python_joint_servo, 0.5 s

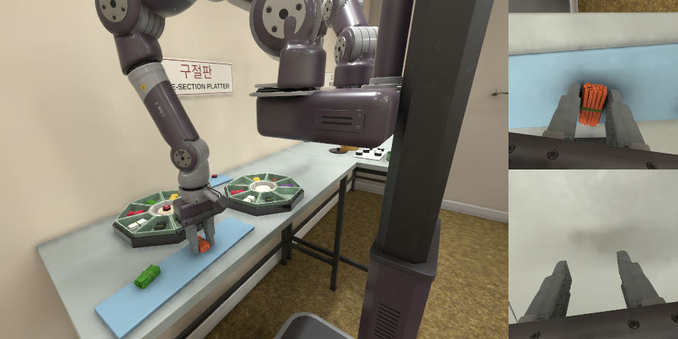R joints 41 39 21 114 -2 5 -46, 301 -400 155, 0 -1 -100, -12 99 -1, 55. L joints 28 51 48 105 0 -24 -39, 236 284 27, 0 0 -100, 19 98 0, 32. Torso joints 899. Base. Camera -167 553 372, 61 -72 -33, -77 -63 -4
right.servo_j([0.719, 0.685, 0.362, 1.991, -0.028, 0.094, -0.810])
right.gripper.move(0.055)
left.servo_j([0.496, 0.889, 0.838, 1.826, 0.005, -0.415, -0.688])
left.gripper.move(0.032)
torso.move(0.899)
base.move(0.000, 0.000, 0.000)

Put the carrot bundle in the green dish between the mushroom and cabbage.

left.servo_j([0.502, 0.889, 0.837, 1.826, -0.009, -0.412, -0.682])
left.gripper.move(0.024)
